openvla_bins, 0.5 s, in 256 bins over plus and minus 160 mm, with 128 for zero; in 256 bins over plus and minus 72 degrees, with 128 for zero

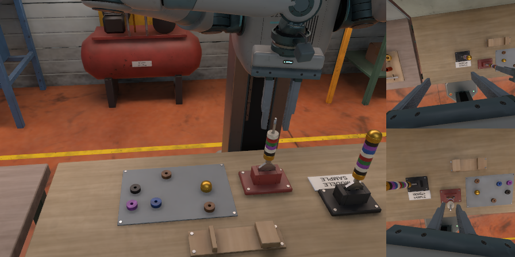R 178 -13 706, 0 82 57, -99 -7 10, 34. L 459 -140 606, 0 82 57, -99 7 -10, 128. Camera 1333, 0 -82 -57

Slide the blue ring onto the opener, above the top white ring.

75 138 116 128 128 128 68 128 128 128 128 128 128 255
